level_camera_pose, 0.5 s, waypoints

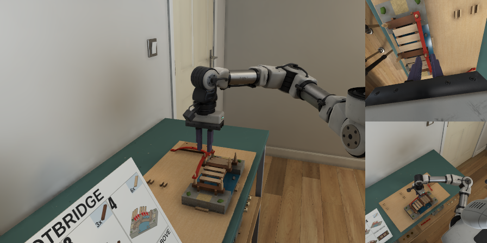R 61 391 812, 0 100 0, -92 0 39, 22. Base. Camera 529, -1 35 94, 100 3 0
R515598453500600500408500539022 B500500500

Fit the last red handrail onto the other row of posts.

R512601471500600500443500582025
